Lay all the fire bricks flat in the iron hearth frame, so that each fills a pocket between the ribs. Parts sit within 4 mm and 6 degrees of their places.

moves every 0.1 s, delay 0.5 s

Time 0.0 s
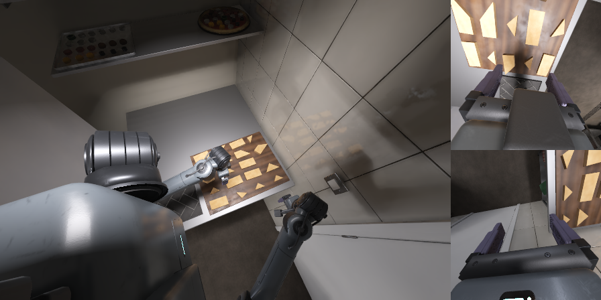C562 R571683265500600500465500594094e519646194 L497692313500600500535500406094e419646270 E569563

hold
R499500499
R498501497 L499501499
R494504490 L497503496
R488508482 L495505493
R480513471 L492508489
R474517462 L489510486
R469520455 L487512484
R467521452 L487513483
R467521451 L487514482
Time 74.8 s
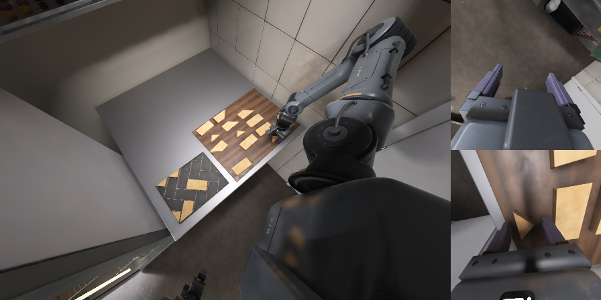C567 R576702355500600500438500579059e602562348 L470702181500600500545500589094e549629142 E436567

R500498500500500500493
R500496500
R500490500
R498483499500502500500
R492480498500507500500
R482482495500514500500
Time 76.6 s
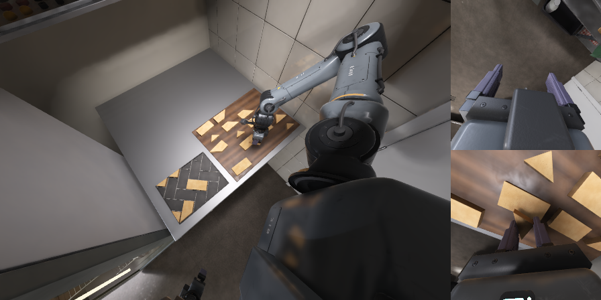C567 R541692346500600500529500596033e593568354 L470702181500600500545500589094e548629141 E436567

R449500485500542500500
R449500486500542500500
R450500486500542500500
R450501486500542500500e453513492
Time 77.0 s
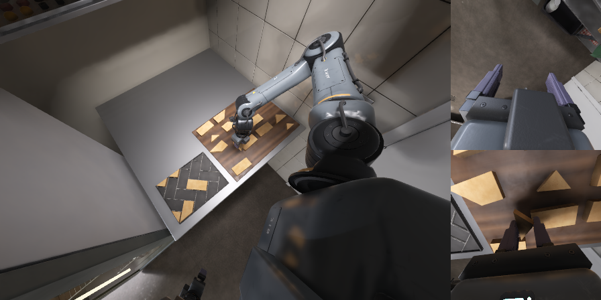C567 R518692340500600500579500561033e573576360 L470702181500600500545500589094e548629142 E436567

R450503486500540500500e454513489
R452505487500539500500e457514486
R459507488500535500500
R467507491501527500500
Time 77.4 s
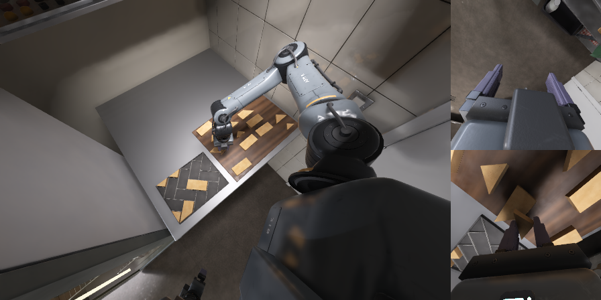C567 R499692335500600500599500511033e553583361 L470703181500600500545500589094e548629142 E436567

R478506494501518500500
R488504497500510501500
R496502500500504501500
hold
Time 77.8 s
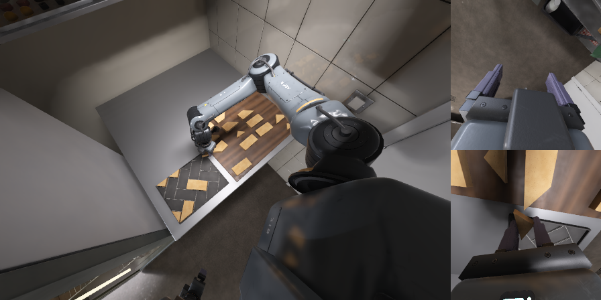C567 R474694329500600500583500445033e533590356 L470702181500600500545500589094e548629142 E436567

hold
hold
hold
hold
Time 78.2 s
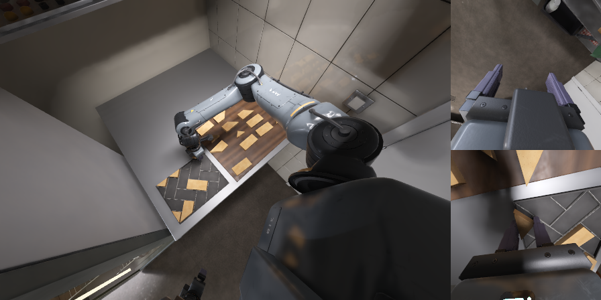C567 R463697325500600500565500424033e523594352 L473703181500600500543500590094e552630143 E436567

R500503499
R499507499500501500500
R500511499
R500513500
R500512501
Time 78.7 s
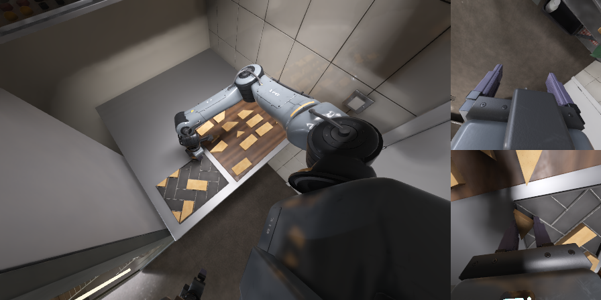C567 R463696326500600500563500422033e524594352 L470702181500600500545500589094e549629142 E436567

R500510501
R500507500
R500504500
R499502500
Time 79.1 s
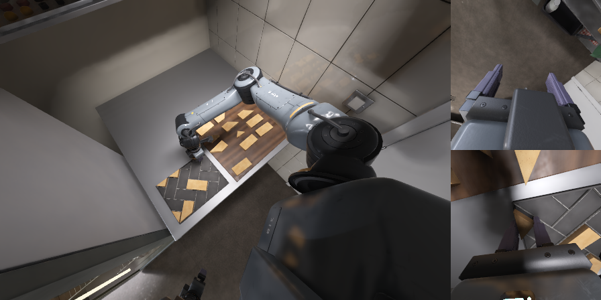C567 R463700325500600500562500422033e523595351 L470702181500600500545500589094e549629142 E436567

hold
hold
R500500500500500500536
hold
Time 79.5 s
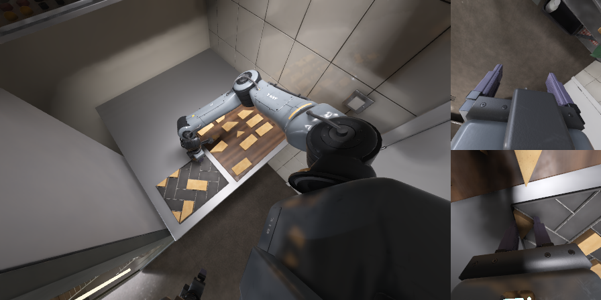C567 R463704326500600500562500422033e523598350 L470702181500600500545500589094e549629142 E436567

hold
hold
hold
hold
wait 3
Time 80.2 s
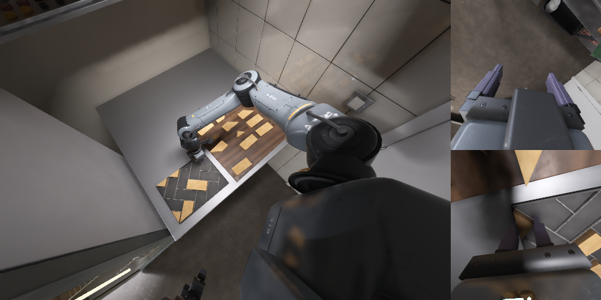C567 R463704326500600500562500422033e522598349 L470702181500600500545500589094e549629142 E436567

R500498500
R500494500
R501487502
R503481506
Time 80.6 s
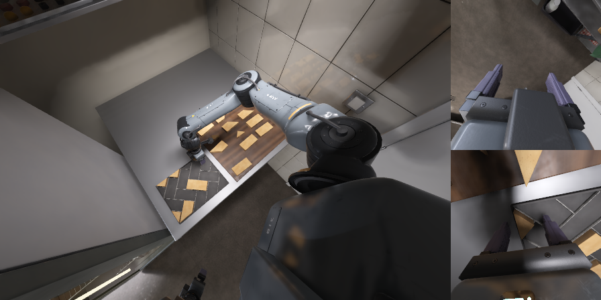C567 R463704326500600500562500422069e522598349 L470702181500600500545500589094e549629142 E436567

R507481517
R512485529
R518491543500499500500e524484514
R523497553
R526499560
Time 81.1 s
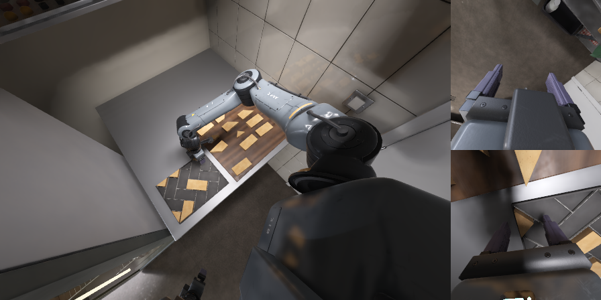C567 R463701326500600500562500422069e523597350 L470702181500600500545500589094e549629142 E436567

R527500562500499500500
R528500563
R527501562500499500500
R526501560
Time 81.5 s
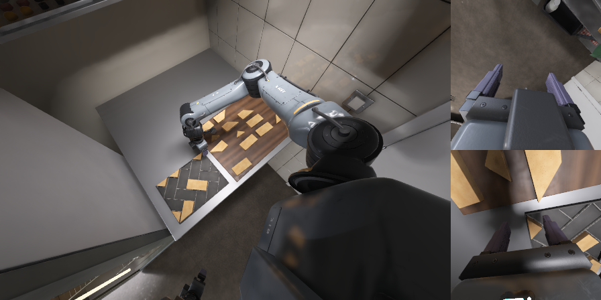C567 R469695338500600500563500422069e531591355 L470702181500600500545500589094e549629142 E436567

R525501557e505494502
R520501547
R514500535
R508501519500499500500
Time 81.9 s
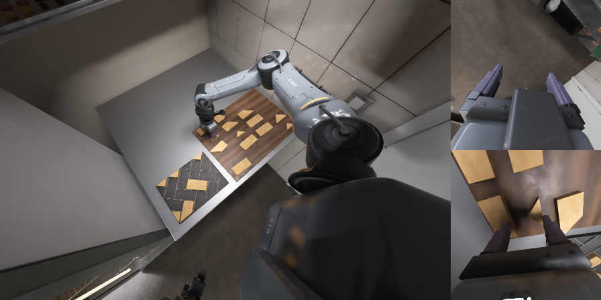C567 R481695365500600500564500423069e543587359 L470703181500600500545500589094e549629142 E436567

R504500509
R502500503
hold
hold
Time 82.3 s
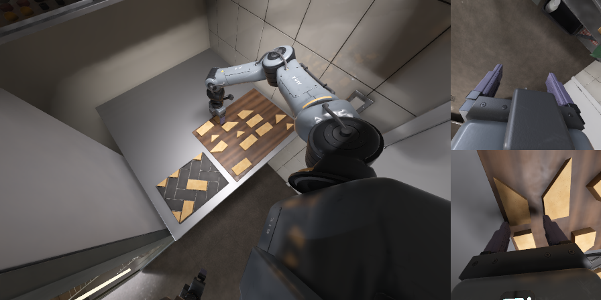C567 R492695389500600500564500423069e546585360 L470703181500600500545500589094e549629142 E436567

hold
hold
R499507499
R498514498
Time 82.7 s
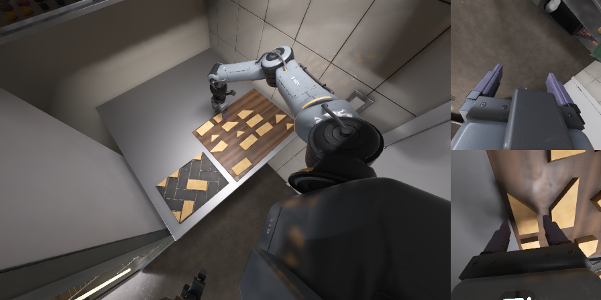C567 R494695394500600499565500424069e545585360 L470703181500600500545500589094e549629142 E436567

R499517497
R500515499
R500508501
R500503500
R500500500
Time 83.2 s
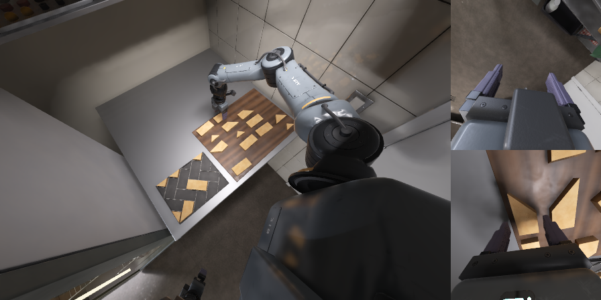C567 R494696394500600500565500424069e545586360 L470703181500600500545500589094e549629142 E436567

hold
R500499500500500500474
hold
hold
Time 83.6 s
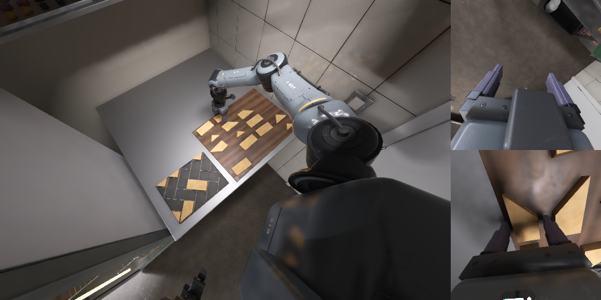C567 R494702394500600500565500424069e542589358 L470703181500600500545500589094e549629142 E436567

hold
hold
hold
hold
hold
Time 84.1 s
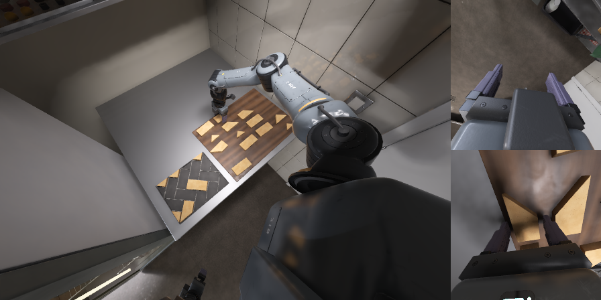C567 R494702394500600500565500424069e542589358 L470703181500600500545500589094e549629142 E436567

hold
R500498500
R500494500
R499486499
R498480495500498500500
R496479485500495500500
R493483473500493500500
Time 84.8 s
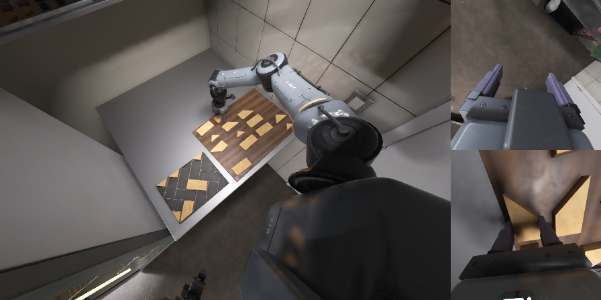C567 R494702394500600500565500424051e542589358 L470703181500600500545500589094e549629142 E436567

R489491461500489500500
R487496451500486500500
R486499444500485500500e498497501
R485500442500484500500
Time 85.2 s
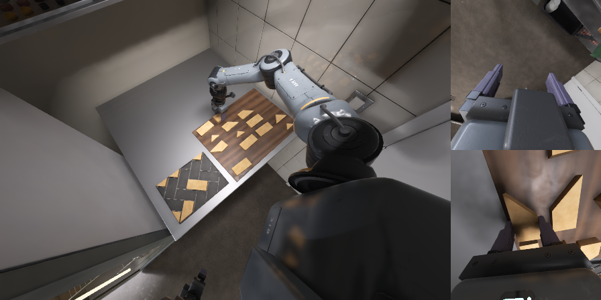C567 R494697393500600500566500425051e545586360 L470703181500600500545500589094e549629142 E436567

R484500442499483500500
R485500442499483500500
R485500442500484500500
R485501442500484500500
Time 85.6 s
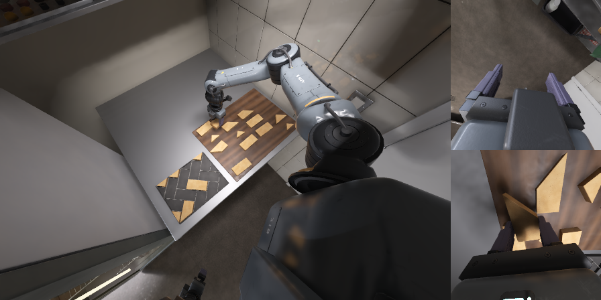C567 R489692377500600500577500436051e549583361 L470703181500600500545500589094e549629142 E436567

R485504444500484500500e471509491
R487507448499485500500e469509489
R489507457499488500500
R492507468500491500500
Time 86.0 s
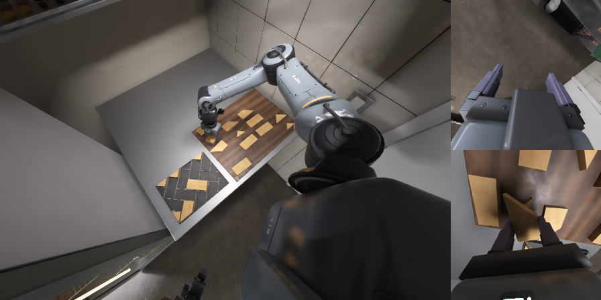C567 R482692351500600500590500457051e545584360 L470702181500600500545500589094e548629141 E436567

R495504481500495500500
R498502492500498500500
R499500498500499500500
R500500500
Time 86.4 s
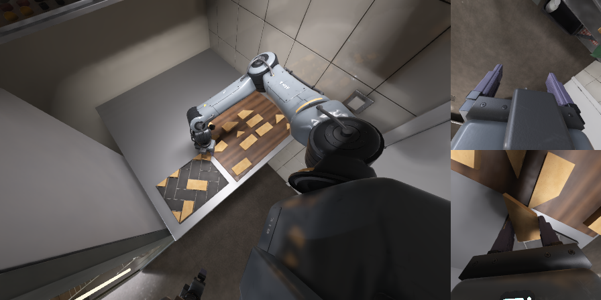C567 R476694329500600500597500477051e532588356 L470703181500600500545500589094e549629142 E436567

hold
hold
hold
R500503500
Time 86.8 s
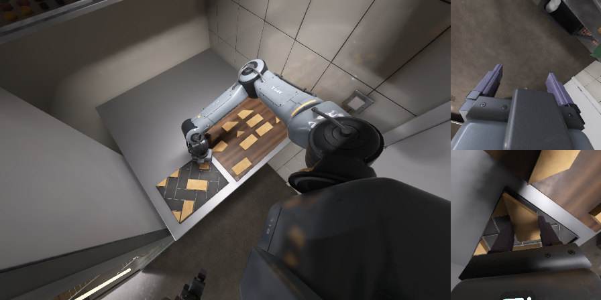C567 R473696317500600500599500489051e526591354 L470703181500600500545500589094e549629142 E436567

R500507501
R500511500
R500512500
R499511500
R499509500
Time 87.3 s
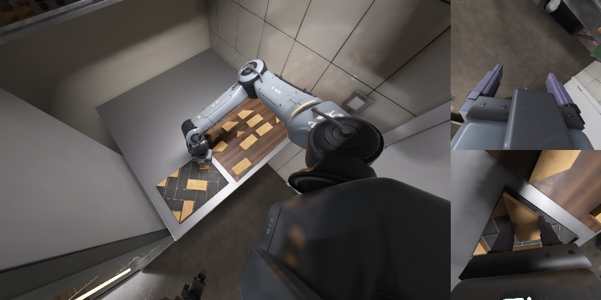C567 R473697317500600500599500489051e526591353 L470703181500600500545500589094e549629142 E436567

R500507500
R501505500
R500502500
hold
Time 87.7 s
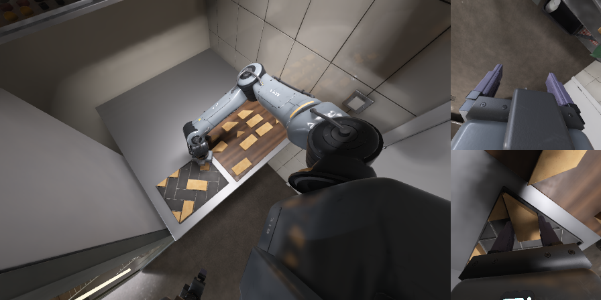C567 R473702317500600500599500489051e526594352 L470703181500600500545500589094e549629142 E436567

hold
R500500500
hold
hold
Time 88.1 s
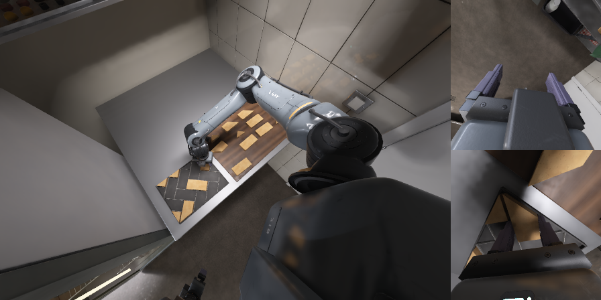C567 R473704317500600500599500489051e525595352 L470703181500600500545500589094e549629142 E436567

hold
hold
hold
hold
hold
R500500500500500500518
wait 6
R500498500
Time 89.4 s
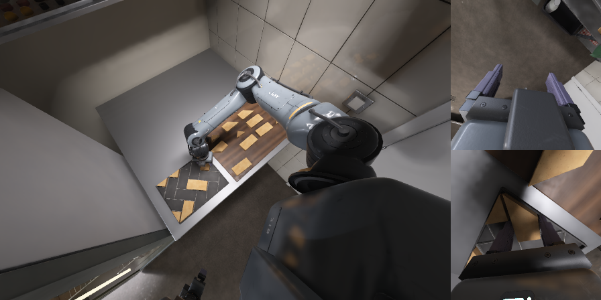C567 R473704317500600500599500489062e525595352 L470703181500600500545500589094e549629142 E436567

R500494500
R502487502500501500500
R505481505500502500500
R513481512500504500500
R522485521500507500500
R533492531500510500500
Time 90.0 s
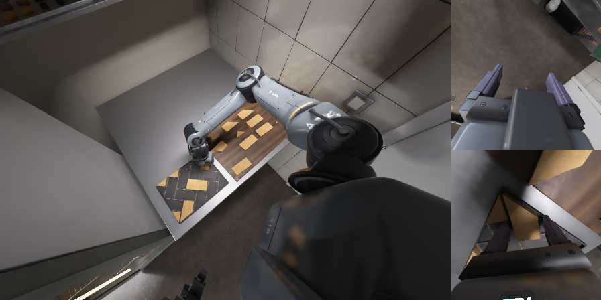C567 R473704317500600500599500489069e525595352 L470703181500600500545500589094e549629142 E436567

R541498538500513500500
R545500542500514500500
R546500544500515500500
R546500544500515500500
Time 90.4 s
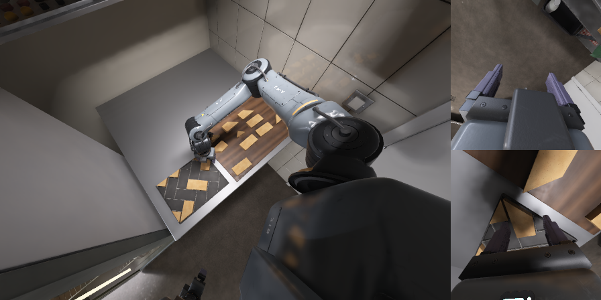C567 R476697319500600500599500488069e529592355 L473703181500600500543500590094e552630143 E436567

R547500544500515500500
R547500544500515500500
R547500544500515500500
R546500544500514500500
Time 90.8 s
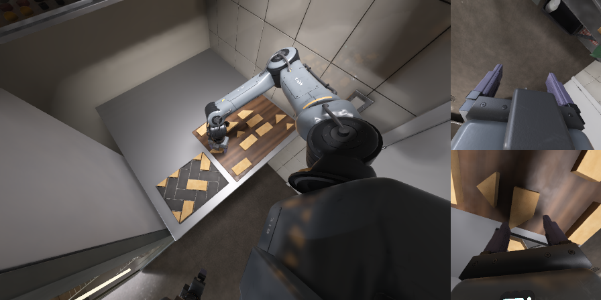C567 R495695338500600500594500465069e550586360 L470703181500600500545500589094e549629142 E436567

R546501544500514500500
R545501543500514500500
R542501539500514500500
R533500531500511500500
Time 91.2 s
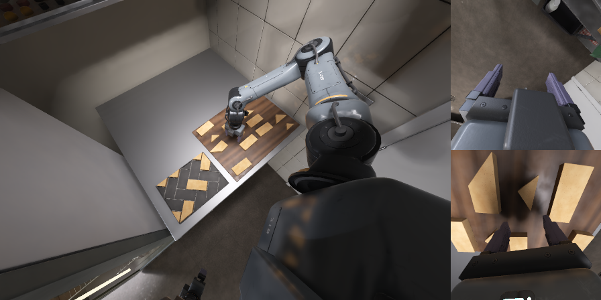C567 R516695357500600500583500445069e571579360 L470703181500600500545500589094e549629142 E436567

R524501523500508500500
R514501514500505500500
R507500506
hold
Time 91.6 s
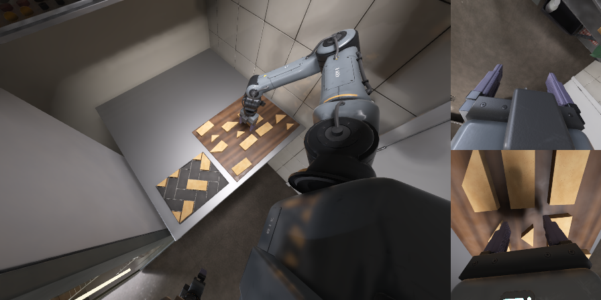C567 R536695375500600500569500428069e584573357 L470703181500600500545500589094e549629142 E436567

hold
hold
hold
hold
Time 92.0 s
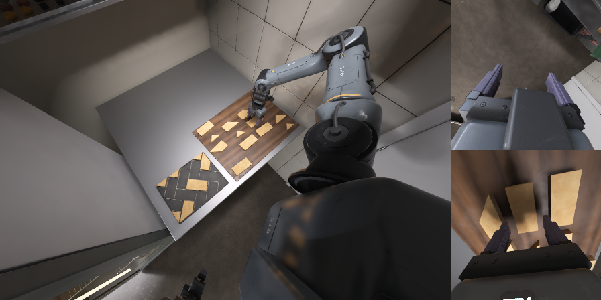C567 R546695384500600500561500421069e587570356 L470703181500600500545500589094e549629142 E436567

R499507500
R498514500
R499517499
R500515500
R500509500
hold
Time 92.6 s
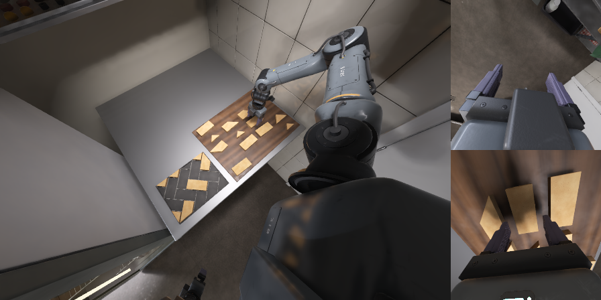C567 R546695384500600500561500421069e588570356 L470703181500600500545500589094e549629142 E436567

hold
hold
R500500500500500500474
hold
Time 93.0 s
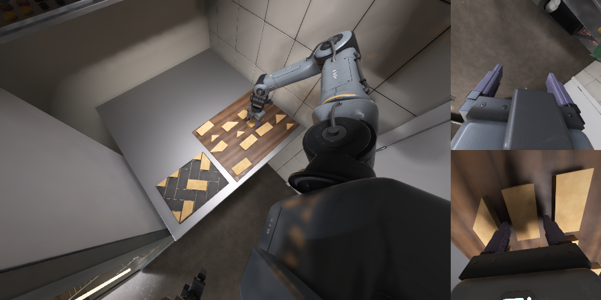C567 R546702384500600500561500421069e584574357 L470703181500600500545500589094e549629142 E436567

hold
hold
hold
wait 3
R500498500
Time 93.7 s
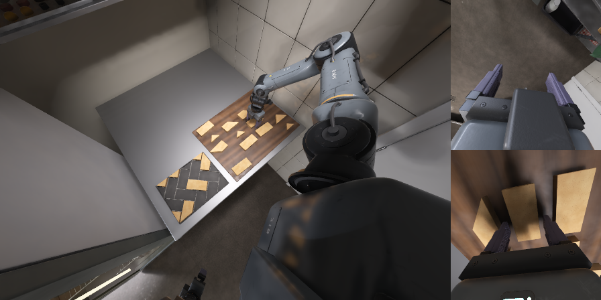C567 R546702384500600500561500421063e584574357 L470703181500600500545500589094e549629142 E436567

R500496500
R499490499
R497482498501499500500
R492478493500498500500
R484480485500497499500
R472487476500495500500
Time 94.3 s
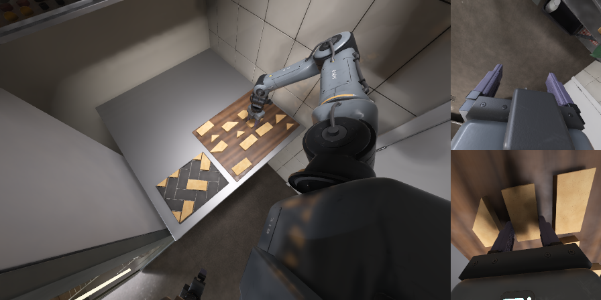C567 R546702384500600500561500421051e584574357 L470703181500600500545500589094e549629142 E436567

R462494466500492500500
R456498460500491500500
R453499458500491500500
R451500457499491500500
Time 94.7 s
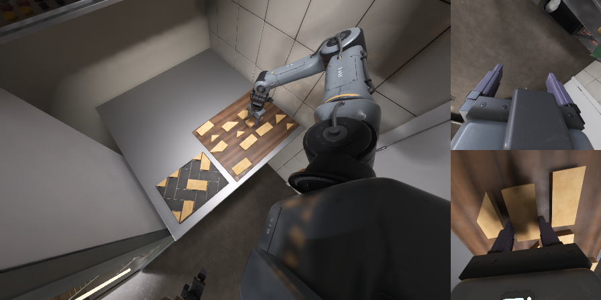C567 R544696382500600500563500422051e587571356 L470703181500600500545500589094e549629142 E436567

R451500456499491500500
R451499456500490500500e458517505
R452499456500490500500
R451499457500491500500
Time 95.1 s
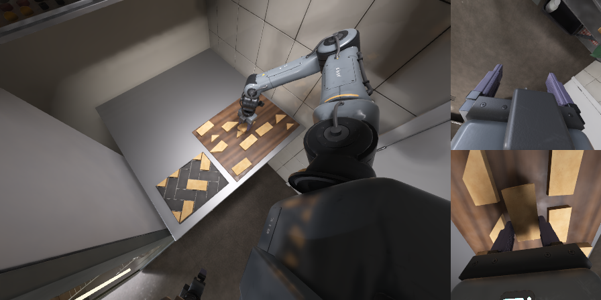C567 R529692369500600500570500429051e583573357 L470703181500600500545500589094e549629142 E436567

R452500456500491500500
R452500456500490500500
R451499456500490500500
R451499457500491500500
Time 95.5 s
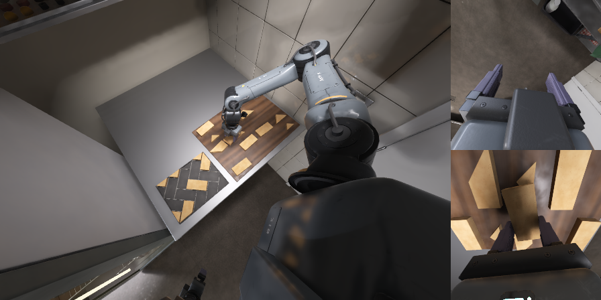C567 R507692350500600500580500440051e567581360 L470703181500600500545500589094e548629142 E436567

R451499456500491500500e442511478
R452499456500491500500e442508473
R451499457501490500500e446507469
R451500457500490500500e448506464
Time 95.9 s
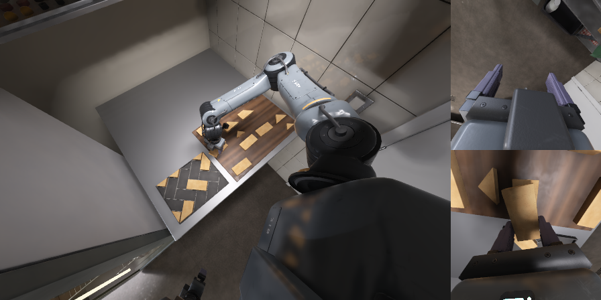C567 R488692333500600500587500450051e545590358 L470703181500600500545500589094e548629142 E436567

R452501456500491500500e451504460
R453502457500491501500e453503456
R454504458500491501500
R460506464500492500500
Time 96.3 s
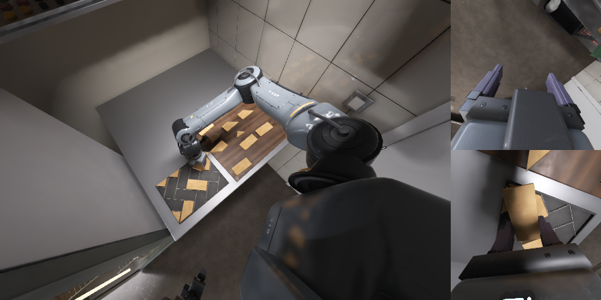C567 R464692312500600500594500465051e520595349 L470702181500600500545500589094e548629141 E436567

R469506472500494500500
R479505482501496501500
R489503491
R496501496
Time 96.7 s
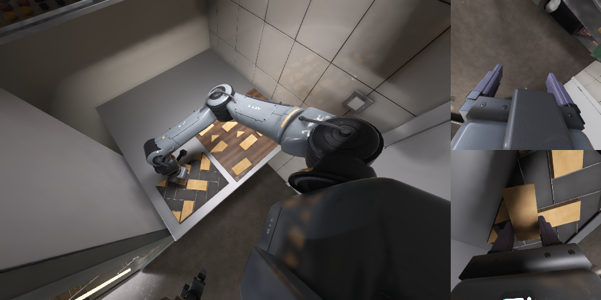C567 R442693293500600500598500479051e498598332 L470703181500600500545500589094e548629142 E436567

R499500499500500500500
hold
hold
hold
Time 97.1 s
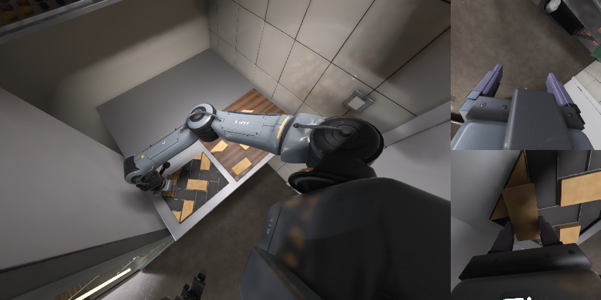C567 R429696279500600500600500491051e485599314 L473703181500600500543500590094e552630143 E436567

hold
R500503501
R500507500
R500511500
R500512500
R500511500
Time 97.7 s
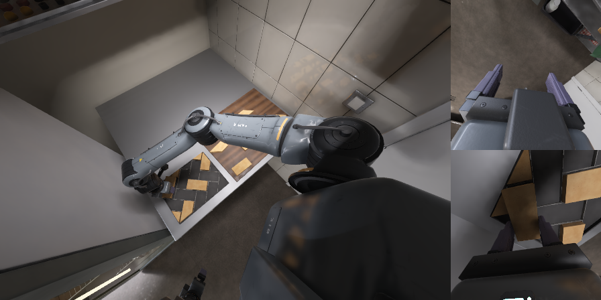C567 R427696279500600500599500489051e485599313 L470703181500600500545500589094e549629142 E436567

R500509500
R499506500
R499504500
R500502500
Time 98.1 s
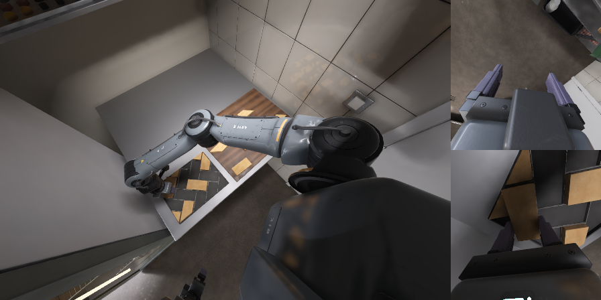C567 R427700279500600500599500489051e485600312 L470703181500600500545500589094e549629142 E436567

hold
hold
R500500500500500500512
hold
